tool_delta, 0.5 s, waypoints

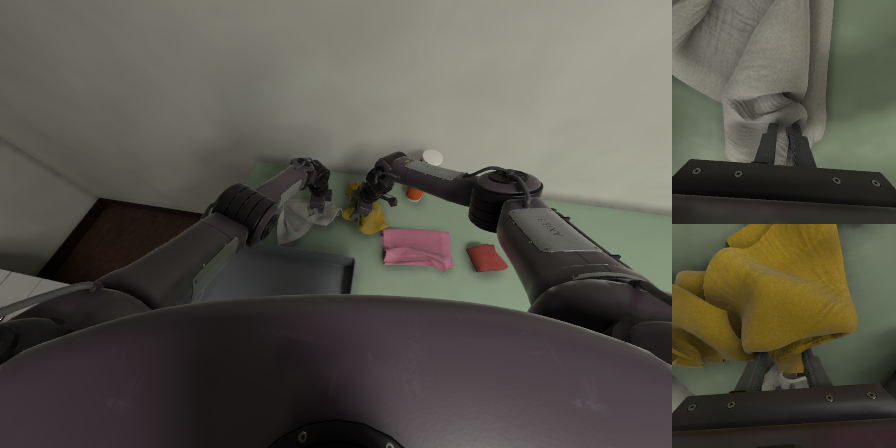R 66 738 448, -33 94 7, -15 2 -99, 43. L -60 761 475, 1 100 0, 15 0 99, 16. Base. Head 0 62. Camera 782, 0 88 47, 100 0 0

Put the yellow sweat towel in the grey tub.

R483501484500499500517 L507494512500500499501 B500499500
